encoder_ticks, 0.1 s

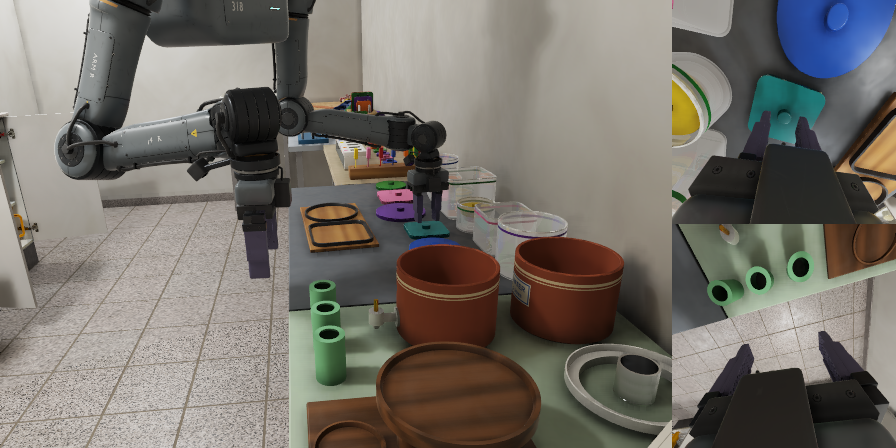R joints -21 16 1 126 46 -111 -64, 290 -350 186, 0 0 -100, 42 -91 0, 94. L joints -10 -1 12 97 -21 -87 -43, 363 296 43, 0 0 -100, -78 -62 0, 38. Torso joints 577. Base. Camera 698 -945 488, -41 85 -34, 91 42 -4
1813,2225,2062,3485,2570,780,1316,94,1934,2036,2188,3155,1808,1057,1563,38,577,0,0,2048

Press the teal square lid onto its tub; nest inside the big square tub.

1813,2225,2062,3485,2570,780,1316,94,1936,2049,2176,3123,1814,1088,1570,38,577,0,0,2048
